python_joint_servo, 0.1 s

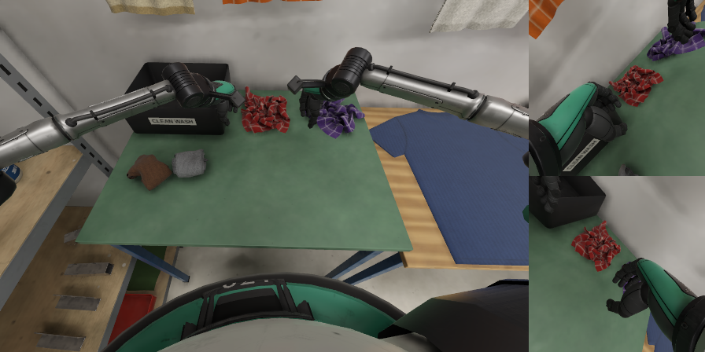R joints 66 56 -75 104 47 -62 51, 538 -206 1017, 1 -1 -100, 100 5 1, 34, tips 15 22 124, 21 72 125, 4 71 125, -12 72 121, -27 74 109. L joints 72 31 -83 89 43 -48 44, 583 16 1017, 17 -8 -98, -88 44 -18, 34, tips 15 -22 124, 21 -71 125, 4 -72 125, -12 -72 121, -28 -74 109. Torso joints 376. Base. Head -9 54. Camera 76 -5 1424, 56 -9 -82, -15 -99 1
right.servo_j([1.154, 0.975, -1.303, 1.809, 0.822, -1.080, 0.888])
right.gripper.move(0.034)
right.move_thumb(0.015, 0.022, 0.124)
right.move_index(0.021, 0.072, 0.125)
right.move_middle(0.004, 0.071, 0.125)
right.move_ring(-0.012, 0.072, 0.121)
right.move_little(-0.027, 0.074, 0.109)
left.servo_j([1.257, 0.539, -1.451, 1.547, 0.747, -0.838, 0.760])
left.gripper.move(0.034)
left.move_thumb(0.015, -0.022, 0.124)
left.move_index(0.021, -0.071, 0.125)
left.move_middle(0.004, -0.072, 0.125)
left.move_ring(-0.012, -0.072, 0.121)
left.move_little(-0.028, -0.074, 0.109)
torso.move(0.376)
base.move(0.000, 0.000, 0.000)
head.move(-0.150, 0.950)

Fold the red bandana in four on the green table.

right.servo_j([1.156, 0.975, -1.303, 1.806, 0.830, -1.082, 0.881])
right.move_little(-0.027, 0.073, 0.109)
left.servo_j([1.258, 0.535, -1.452, 1.544, 0.747, -0.841, 0.760])
base.move(0.020, -0.014, -0.068)
